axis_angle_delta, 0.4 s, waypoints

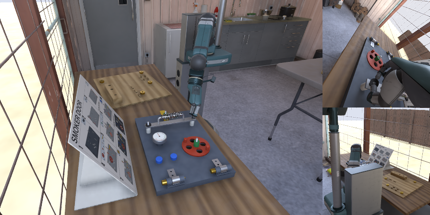R 688 -419 79, -5 -10 -99, 90 -44 0, 10, tips 18 29 107, 19 62 107, 6 45 63. Base. Camera 1330 -804 581, -80 29 -53, 33 94 1

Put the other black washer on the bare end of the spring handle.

position: 0.1 0.0 -0.5; gripper: 0.0; thumb: 0.0 0.7 -0.3; index: 0.0 -0.6 -0.2; middle: 0.0 0.0 0.0
base: 0.0 0.0 0.0
